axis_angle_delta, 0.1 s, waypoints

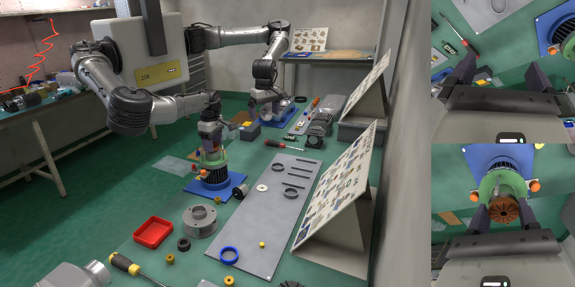R 342 15 172, 0 0 -100, 26 -96 0, 54. L 400 250 232, 0 -1 -100, -38 -93 1, 94. Base. Camera 1029 -589 637, -66 60 -45, 70 71 -8

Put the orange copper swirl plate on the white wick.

right position: 0.0 0.0 -1.0; rotation: 0.20 0.98 0.08 0.3; gripper: 4.5
left position: 0.0 -0.1 0.0
base: 0.0 0.0 0.0
